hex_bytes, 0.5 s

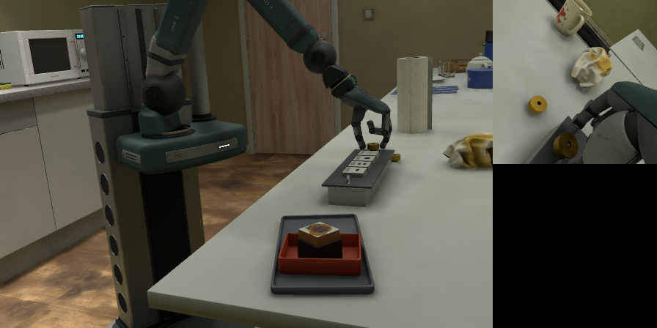R 278 259 1146, 0 100 0, 96 0 -27, 17, tips 12 25 125, 19 70 126, 7 43 70. Base. Camera 318, -2 24 97, 100 8 0

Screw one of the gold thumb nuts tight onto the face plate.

800800800800800800FFF82B8D47F07F37237D3800800800800800800
